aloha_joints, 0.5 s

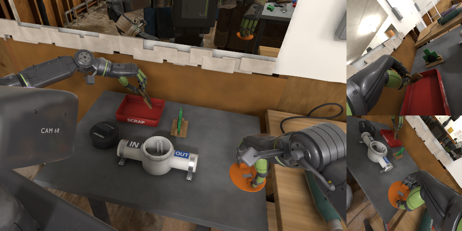R joints 120 75 -97 122 -77 68 -170, 400 -222 173, -1 -1 -100, 78 63 -1, 49, tips 15 14 124, 21 78 125, 4 78 125, -12 72 122, -28 74 109. L joints 86 53 -83 75 133 -42 -54, 623 231 117, 29 -40 -87, -51 70 -50, 3, tips 16 -36 124, 21 -55 125, 4 -54 126, -13 -48 122, -27 -50 109. Torso joints 303. Base. Camera 1 -198 636, 69 32 -65, 45 -89 5
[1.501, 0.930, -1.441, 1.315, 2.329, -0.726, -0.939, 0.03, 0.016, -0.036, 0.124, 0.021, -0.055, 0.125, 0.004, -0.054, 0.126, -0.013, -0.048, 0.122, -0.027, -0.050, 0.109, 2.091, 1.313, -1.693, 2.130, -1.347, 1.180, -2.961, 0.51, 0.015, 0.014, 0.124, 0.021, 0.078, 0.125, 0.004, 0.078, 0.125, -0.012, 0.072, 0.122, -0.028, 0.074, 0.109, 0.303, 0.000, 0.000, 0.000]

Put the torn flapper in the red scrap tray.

[1.471, 0.933, -1.432, 1.323, 2.330, -0.705, -0.958, 0.00, 0.016, -0.048, 0.121, 0.020, -0.048, 0.123, 0.005, -0.049, 0.124, -0.013, -0.049, 0.122, -0.028, -0.051, 0.109, 2.091, 1.313, -1.693, 2.130, -1.347, 1.180, -2.961, 0.36, 0.016, 0.027, 0.123, 0.020, 0.070, 0.125, 0.004, 0.073, 0.124, -0.012, 0.073, 0.122, -0.027, 0.074, 0.109, 0.303, 0.000, 0.000, 0.000]
